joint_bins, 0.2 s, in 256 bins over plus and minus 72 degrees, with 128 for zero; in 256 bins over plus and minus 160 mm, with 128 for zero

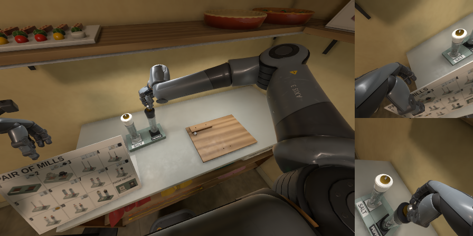R joints 94 53 -97 105 65 -43 58, 629 -7 271, 1 1 -100, 87 50 1, 17, tips 17 30 123, 25 64 124, 6 62 124, -14 43 56. L joints 56 115 -55 114 -79 71 -145, 434 356 337, -34 -9 -94, -90 -26 35, 59, tips 17 -9 124, 27 -85 125, 6 -85 125, -16 -85 121. Torso joints 779. Base. Head -16 47. Camera 127 -22 683, 66 -19 -73, -28 -96 0

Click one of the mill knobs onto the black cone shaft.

128 128 128 128 127 128 129 6 128 129 128 128 128 128 128 128 128 128 128 128 128 128 128 128 128 128 128 159 128 128 128 128 128 128 128 128 128 128 128 128 128 128 128 128 128 128
